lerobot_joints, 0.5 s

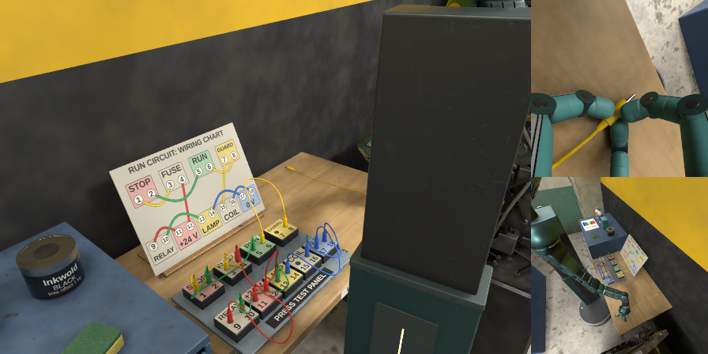R joints -43 20 55 -34 -61 -156, 416 174 5, -7 -49 -87, -92 -31 25, 10, tips 0 -15 135, 9 5 133, -12 7 135. Torso joints 820. Base. Camera -763 -89 757, 73 48 -48, 53 -85 -4
{"j1.pos": -42.7, "j2.pos": 19.6, "j3.pos": 55.2, "j4.pos": -34.3, "j5.pos": -61.3, "j6.pos": -155.6, "grip.pos": 6, "thumb_x.pos": 0.0, "thumb_y.pos": -14.9, "thumb_z.pos": 135.4, "index_x.pos": 8.8, "index_y.pos": 5.1, "index_z.pos": 132.9, "middle_x.pos": -12.2, "middle_y.pos": 7.1, "middle_z.pos": 135.1, "t1.pos": 820.1, "forward.pos": 0.0, "left.pos": 0.0, "turn_left.pos": 0.0}

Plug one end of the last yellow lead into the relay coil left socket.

{"j1.pos": -42.8, "j2.pos": 17.3, "j3.pos": 66.1, "j4.pos": -32.2, "j5.pos": -68.5, "j6.pos": -160.7, "grip.pos": 6, "thumb_x.pos": 0.0, "thumb_y.pos": -13.8, "thumb_z.pos": 135.4, "index_x.pos": 12.2, "index_y.pos": 6.9, "index_z.pos": 136.2, "middle_x.pos": -10.3, "middle_y.pos": 5.1, "middle_z.pos": 134.3, "t1.pos": 820.2, "forward.pos": 0.0, "left.pos": 0.0, "turn_left.pos": 0.0}
